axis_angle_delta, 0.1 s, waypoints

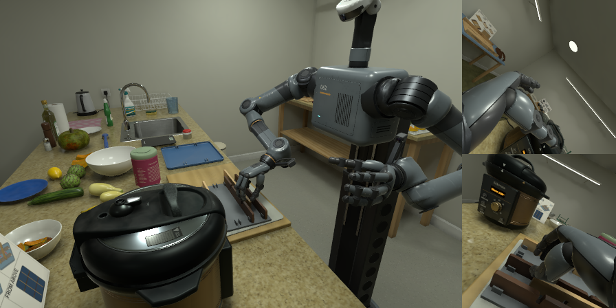R 472 18 98, 33 24 -91, 94 2 34, 21, tips 17 28 123, 25 65 124, 6 65 124, -13 41 67. L 403 366 352, 90 -39 17, -39 -92 -6, 96, tips 17 13 122, 29 -106 123, 6 -107 125, -18 -107 121. Base. Camera 778 748 598, -29 -87 -39, -94 33 -2

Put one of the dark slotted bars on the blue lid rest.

right position: -1.8 1.3 1.2; rotation: -0.90 0.42 -0.09 15.7; gripper: 2.1; index: 0.0 0.0 0.0; middle: 0.0 0.0 0.0; ring: 0.0 0.0 0.0
left position: 0.0 0.1 0.0; rotation: -0.96 0.25 0.08 0.1
base: 0.0 0.0 0.0
